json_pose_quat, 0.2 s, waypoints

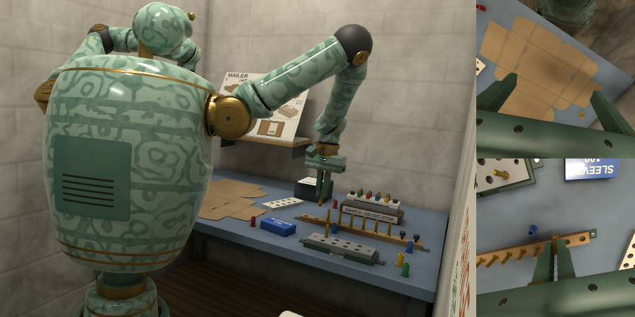R 324 -473 913, 0 1 -100, 31 95 1, 7. L 349 -15 1093, 0 0 -100, 0 100 0, 110. Base. Camera -804 -456 1203, 96 21 -18, 23 -97 7
{"right": {"position": [0.324, -0.473, 0.913], "rotation": [0.002, 0.156, 0.988, 0.006], "gripper": 0.007}, "left": {"position": [0.349, -0.015, 1.093], "rotation": [0.001, 0.000, -1.000, 0.000], "gripper": 0.110}, "base": [0.000, 0.000, 0.000]}

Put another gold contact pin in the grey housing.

{"right": {"position": [0.271, -0.478, 0.912], "rotation": [-0.003, 0.156, 0.988, 0.005], "gripper": 0.000}, "left": {"rotation": [0.000, 0.000, -1.000, 0.000]}}
